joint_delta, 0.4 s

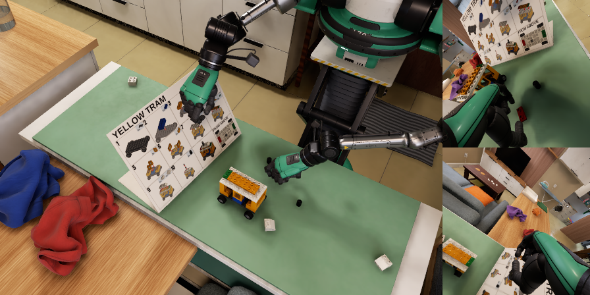R joints 55 35 -28 96 38 -95 27, 581 -241 319, -1 0 -100, 100 -2 -1, 0, tips 18 36 106, 19 58 108, 7 43 74, -10 40 66, -22 39 59. L joints 61 29 -90 91 56 -38 9, 448 -34 30, 1 -1 -100, -51 86 -1, 24, tips 16 -19 106, 16 -74 107, 6 -43 74, -10 -40 66, -21 -39 60. Torso joints 339. Base. Camera 1111 146 1017, -53 -33 -78, -53 85 0

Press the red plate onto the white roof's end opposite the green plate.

R500500500500500500500501t500500500i500500500m500501499r500500500l500500500 L493498500492499506502500t500500500i500500500m500500500r500500500l501500500 B500500500
